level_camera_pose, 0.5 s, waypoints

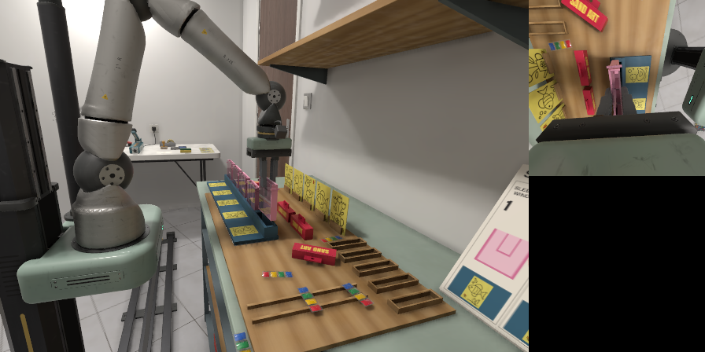R 16 202 700, 0 100 -1, -93 0 -36, 16. Base. Camera 364, 1 26 97, 100 -3 0
R504551425500600499407500464016 B500500500

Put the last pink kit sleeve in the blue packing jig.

R502553427500600499406500467008
